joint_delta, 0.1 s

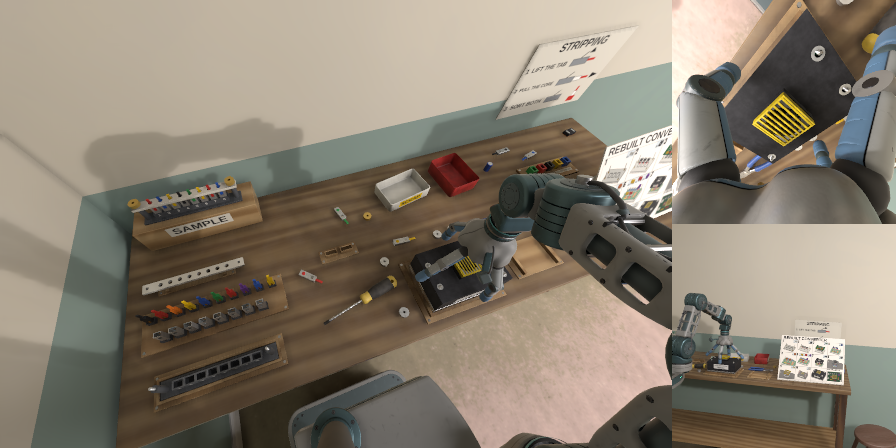R joints -4 -67 18 105 0 57 -17, 344 367 99, 0 0 -100, 2 100 0, 145, tips 0 -82 159, 124 0 138, 0 82 159, -123 0 139. Torso joints 578. Base. Head 70 58. Camera -36 228 696, 18 50 -85, 94 -34 0

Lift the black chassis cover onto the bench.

R503497518514500466501481t500511501i497500503m500482502r504500503 E500500
